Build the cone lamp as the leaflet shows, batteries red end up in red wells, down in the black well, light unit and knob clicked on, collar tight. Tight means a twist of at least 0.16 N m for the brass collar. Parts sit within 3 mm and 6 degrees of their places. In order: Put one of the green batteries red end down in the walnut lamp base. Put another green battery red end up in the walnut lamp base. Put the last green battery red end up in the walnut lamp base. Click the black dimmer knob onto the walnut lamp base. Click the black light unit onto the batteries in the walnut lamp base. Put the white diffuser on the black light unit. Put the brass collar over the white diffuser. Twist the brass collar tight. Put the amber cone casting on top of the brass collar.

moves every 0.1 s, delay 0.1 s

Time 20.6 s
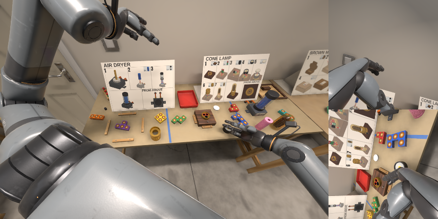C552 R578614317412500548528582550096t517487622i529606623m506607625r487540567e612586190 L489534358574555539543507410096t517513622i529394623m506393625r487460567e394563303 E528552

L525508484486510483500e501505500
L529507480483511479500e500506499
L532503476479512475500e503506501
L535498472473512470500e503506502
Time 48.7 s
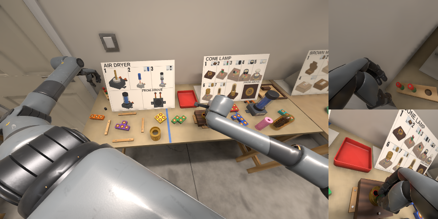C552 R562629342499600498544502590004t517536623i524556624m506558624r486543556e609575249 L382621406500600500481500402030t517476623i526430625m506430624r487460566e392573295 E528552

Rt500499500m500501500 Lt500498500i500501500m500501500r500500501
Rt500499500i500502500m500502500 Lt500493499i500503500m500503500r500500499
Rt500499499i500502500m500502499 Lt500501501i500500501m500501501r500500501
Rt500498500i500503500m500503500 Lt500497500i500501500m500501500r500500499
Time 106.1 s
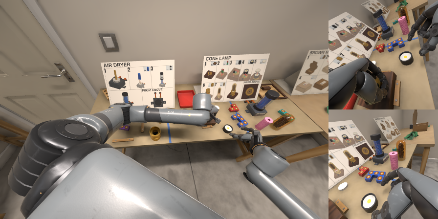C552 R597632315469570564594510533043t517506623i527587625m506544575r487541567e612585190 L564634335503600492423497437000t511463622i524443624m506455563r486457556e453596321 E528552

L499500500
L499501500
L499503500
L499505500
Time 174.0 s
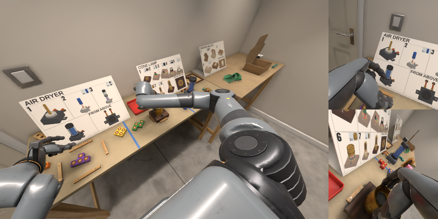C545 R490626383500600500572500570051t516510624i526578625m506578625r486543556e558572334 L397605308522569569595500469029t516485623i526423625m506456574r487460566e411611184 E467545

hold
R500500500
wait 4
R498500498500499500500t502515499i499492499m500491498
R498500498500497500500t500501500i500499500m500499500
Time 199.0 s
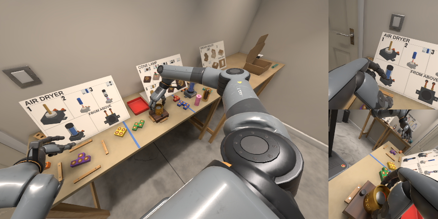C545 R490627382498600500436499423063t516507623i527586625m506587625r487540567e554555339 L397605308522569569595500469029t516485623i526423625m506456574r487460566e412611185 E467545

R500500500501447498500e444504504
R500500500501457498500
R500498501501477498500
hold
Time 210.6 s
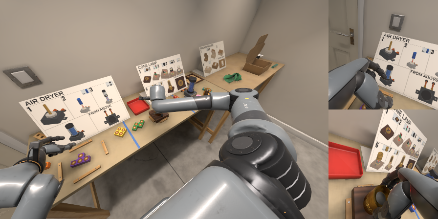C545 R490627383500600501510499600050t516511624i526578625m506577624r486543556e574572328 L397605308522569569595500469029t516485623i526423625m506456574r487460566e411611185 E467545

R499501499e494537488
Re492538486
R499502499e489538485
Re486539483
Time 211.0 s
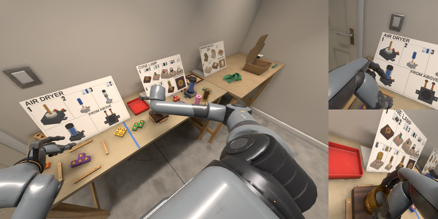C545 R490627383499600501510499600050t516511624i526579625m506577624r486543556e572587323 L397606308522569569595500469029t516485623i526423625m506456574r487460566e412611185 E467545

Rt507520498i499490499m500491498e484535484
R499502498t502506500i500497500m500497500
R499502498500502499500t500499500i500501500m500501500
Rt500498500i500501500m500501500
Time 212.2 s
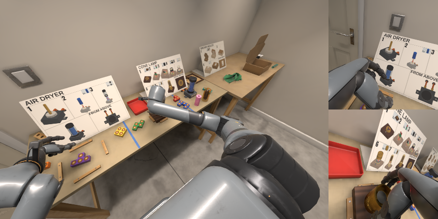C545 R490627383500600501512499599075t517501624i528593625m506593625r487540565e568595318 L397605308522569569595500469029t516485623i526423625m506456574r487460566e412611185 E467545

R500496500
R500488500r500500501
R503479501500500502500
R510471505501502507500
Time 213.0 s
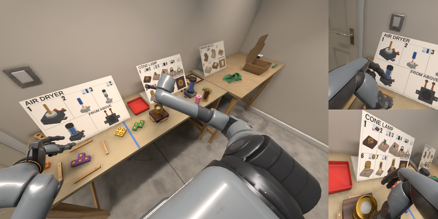C545 R498611388479598506520498598075t517501624i528592625m506593625r487540566e577594315 L397605308522569569595500469029t516485623i526423625m506456574r487460566e412611185 E467545

R525491513504507517500t500501500
R525493513505508516500
R527495513505508516500
R529496514505508516500
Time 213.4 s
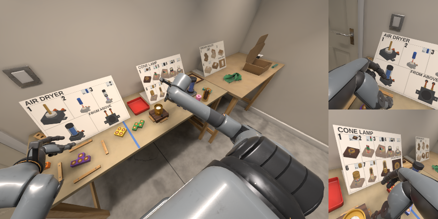C545 R508608394457589516531498595074t517502624i528592625m506593625r487540566e584598304 L397605308522569569595500469029t516485623i526423625m506456574r487460566e412611185 E467545

R533496514505509516500
R537497515505510515500
R541499515506510514500e507509475
R546500516506511513500e507508475
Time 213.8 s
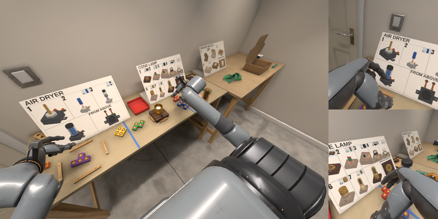C545 R523606401441576529544500590074t517502624i528592625m506593625r487540566e587603293 L397605308522569569595500469029t516485623i526423625m506456574r487460566e412611185 E467545

R549501515506511511500
R551501514505511508500
R551501512503511506500
R551501510502511504500
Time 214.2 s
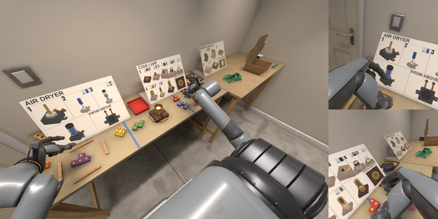C545 R545606407438565543558501581074t517502624i528592625m506593625r487540566e589606285 L397605308522569569595500469029t516485623i526423625m506456574r487460566e412611185 E467545

R551501508501511502500e506498491
R552502506501511501500e507497492
R552504504501510500500e506498491
R551506502501510500500e504500491
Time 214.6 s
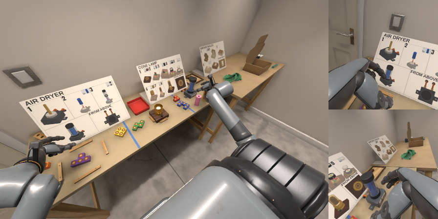C545 R567607410444563553570501572074t517502624i528592625m506593625r487540566e592605282 L397606308522569569595500469029t516485623i526423625m506456574r487460566e412611185 E467545

R551507500501510501500e503501490
R550509498501510501500e501502490
R547512498501510501500e500502492
R537514498501508501500
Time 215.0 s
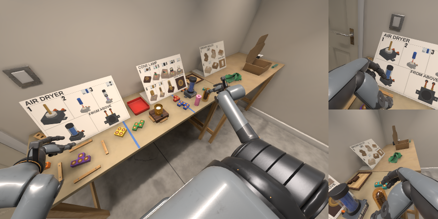C545 R589611410451561562579502561074t517502624i528592625m506593625r487540566e593605278 L397605308522569569595500469029t516485623i526423625m506456574r487460566e412611185 E467545

R525516498501505500500
R513515499501503500500
R505512500
hold
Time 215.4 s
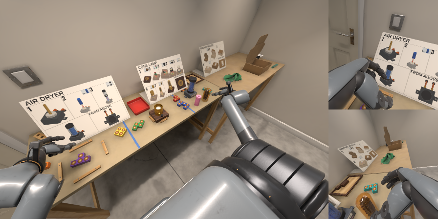C545 R596617410454560565582502557074t517502624i528592625m506593625r487540566e591607276 L397606308522569569595500469029t516485623i526423625m506456574r487460566e412611185 E467545

R500501500
hold
hold
R494504508t500503500i500498500m500497500
R488508516t500504500i500497500m500495500
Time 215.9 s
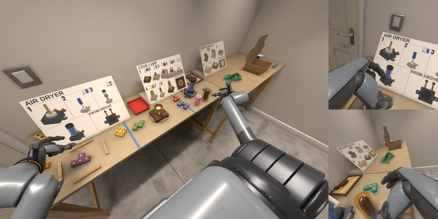C545 R595618411454560565582501557073t517502624i528591625m506592625r487540566e590607278 L397605308522569569595500469029t516485623i526423625m506456574r487460566e412611185 E467545

R483512522i500497500m500496500
R482515524t500504500i500499500
R483516523t500512500i500495500m500495499r500501498
R485516520t500502500i500500499m500499500r500501500
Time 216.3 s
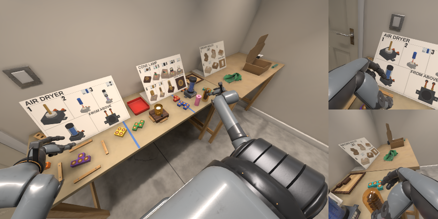C545 R588624421454561565582501557063t517508624i527588625m506588625r487540566e584609286 L397606308522569569595500469029t516485623i526423625m506456574r487460566e412611184 E467545

R488514514t500498500i500499500r500500501
R492510509m500502500e493501508
R496506504t500496500
R500501501m500501500
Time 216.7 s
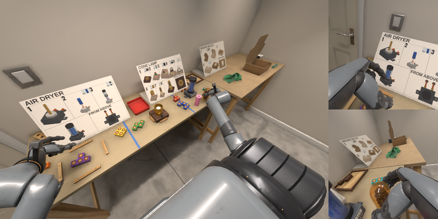C545 R585629425454561565582501557064t517507624i527588625m506587624r487540567e580610291 L397606308522569569595500469029t516485623i526423625m506456574r487460566e412611185 E467545

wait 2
R500500500
Rt500502500i500498500m500497500
R501499500t500505500i500496500m500495500
R502498500m500495500
Rt500504500i500496500m500495500
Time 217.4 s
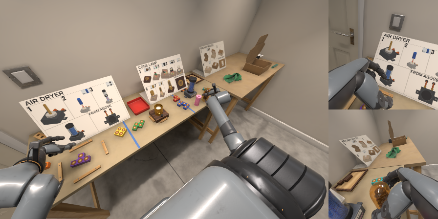C545 R585628426454560565582501557058t517509624i527584625m506584625r487540567e580610291 L397605308522569569595500469029t516485623i526423625m506456574r487460566e412611185 E467545

R501500499t500504500i500496500m500495500
Rt500504500i500496500m500495500
Rt500504500i500495500m500495500
Rt500504500i500495500m500495500
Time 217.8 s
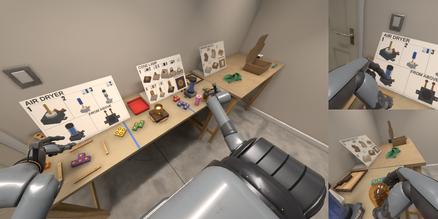C545 R585628425454560565582501557049t517513624i527580625m506579625r487540567e580610291 L397605308522569569595500469029t516485623i526423625m506456574r487460566e412611185 E467545

Rt500504500i500495500m500500499
Rt500499500i500498500m500501500
Rt500507499i500497499m500496499r500500499
Rt501515498i499493499m500492499r500500497
Rt501521496i499490498m500489497
Rt501520497r500500497
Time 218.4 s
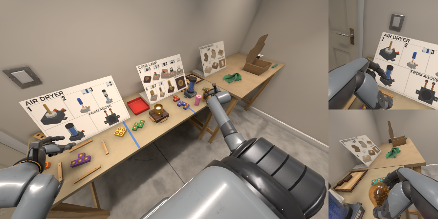C545 R585628425454560565582501557046t517515624i526577625m506577625r487540565e580610291 L397605308522569569595500469029t516485623i526423625m506456574r487460566e412611185 E467545

Rt501521496i499489498m500489497r500500497
R500498500r500500497
R500490500r500500497
R500478500t502520497r500500497
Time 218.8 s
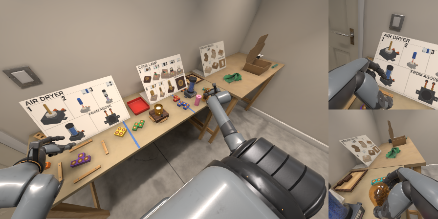C545 R585627425454561565582502557045t516515623i526576624m506577624r487540561e580609291 L397605308522569569595500469029t516485623i526423625m506456574r487460566e412611184 E467545

R500465500
R498455499r500501497
R494449499500499500500e513487506
R490448498500498500500e513485508
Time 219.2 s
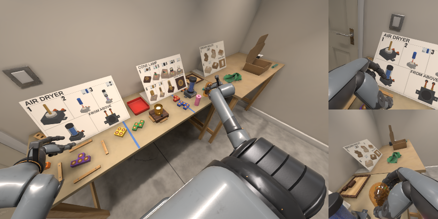C545 R584610425454560565582501557045t516515623i526576624m506577624r487541558e585606293 L397605308522569569595500469029t516485623i526423625m506456574r487460566e412611185 E467545

R485449497500497500500t503521497r500501499e510486509
R479452497500496500500e507487511
R472456496500495500500e505488512
R466460494500494500500
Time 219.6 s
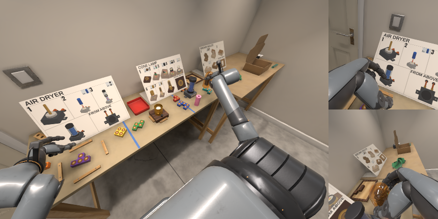C545 R576590424450561562579501561045t516515624i526576624m506577624r487542557e588600297 L397606308522569569595500469029t516485623i526423625m506456574r487460566e412611184 E467545

R461465493500493500500
R458471492500492500500
R455476490500491500500
R453481487500491500500e498495508
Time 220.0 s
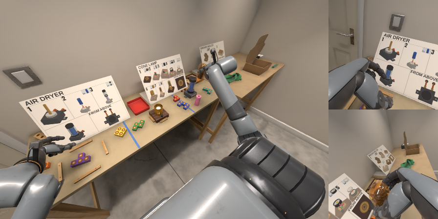C545 R558577420444561556572501570045t516515624i526576624m506577624r487542557e587598302 L397606308522569569595500469029t516485623i526423625m506456574r487460566e412611185 E467545

R452488485500490500500
R452494483500490500500
R452498482500490500500
R453498480500490500500
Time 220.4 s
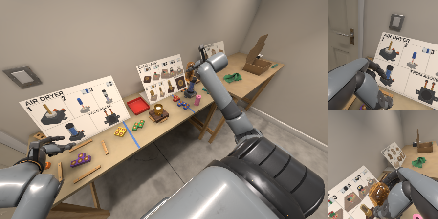C545 R537574413437561548561501579045t516515624i526576624m506577624r487542557e584598304 L397606308522569569595500469029t516485623i526423625m506456574r487460566e412611185 E467545

R454499478500489500500e496502501
R455500476500489500500e498501501
R456503474500490500500
R458507472499490500500
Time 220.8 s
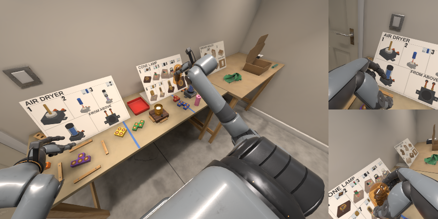C545 R517575403431561538549501587045t516515624i526576624m506577624r487542557e583600304 L397606308522569569595500469029t516485623i526423625m506456574r487460566e412611185 E467545

R459512471499489500500
R462518472500490500500
R465524472500490500500t504521496r500501499e499510487
R469529473500491500500e501510485
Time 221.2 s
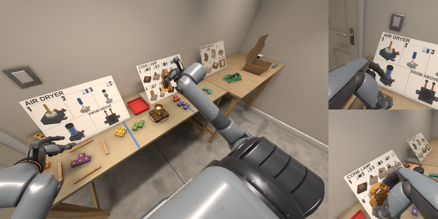C545 R500582390426561527535501594045t517515624i526576624m506577624r487542557e581604300 L397606308522569569595500469029t516485623i526423625m506456574r487460566e412611185 E467545

R475535477500493500500e501511482
R482539483500494500500
R490535490
R496530495
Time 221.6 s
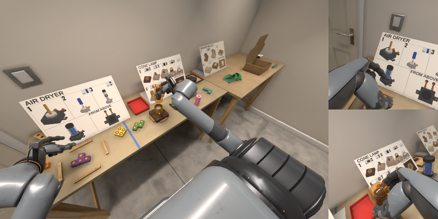C545 R492597383424562521528501596045t518515624i526576624m506577624r486543556e581609292 L397605308522569569595500469029t516485623i526423625m506456574r487460566e412611185 E467545

R499520499
R500513500
R500506500
Rt501521496m500490498
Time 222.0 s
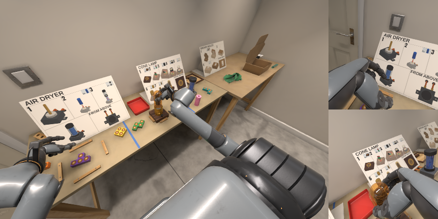C545 R491604382424561521527501596045t518515624i526576624m506577624r486543556e580611289 L397605308522569569595500469029t516485623i526423625m506456574r487460566e412611185 E467545

hold
hold
hold
hold
R501501500
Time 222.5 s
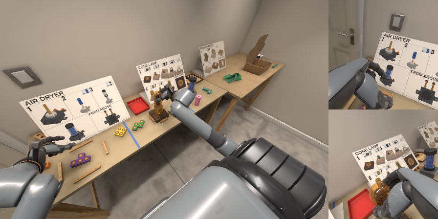C545 R491604382424561521527501596045t517515624i526576624m506577625r486543556e580611289 L397606308522569569595500469029t516485623i526423625m506456574r487460566e412611185 E467545

R501503501
R501505501
R501505501
R501505500
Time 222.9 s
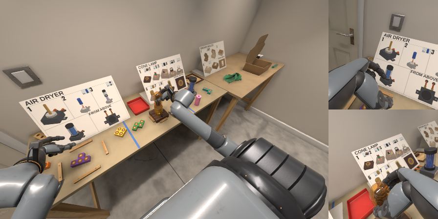C545 R491606383424561521527501596045t517515624i526576624m506577625r486543556e580611288 L397606308522569569595500469029t516485623i526423625m506456574r487460566e412611185 E467545

R500506500
R500507500
R500505501
R500504500
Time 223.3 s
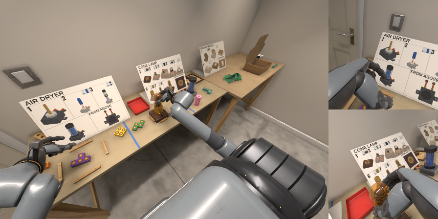C545 R492608383424561521527501596045t517515624i526576624m506577625r486543556e580612287 L397606308522569569595500469029t516485623i526423625m506456574r487460566e412611184 E467545

R500504500
R500504500
R500500501500500500500
hold
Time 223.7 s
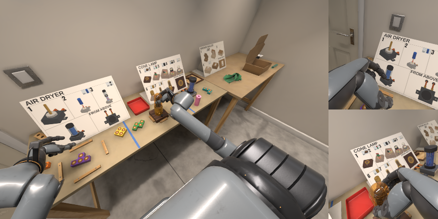C545 R492608383424561521527501596045t518515624i526576624m506577625r486543556e580612287 L397605308522569569595500469029t516485623i526423625m506456574r487460566e412611185 E467545

R500500500
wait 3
Rt501519497i499491499m500491498
Rt500508499i500496500m500496499
R500500500499500499500t500499500i500501500m500501500
Rt500499500
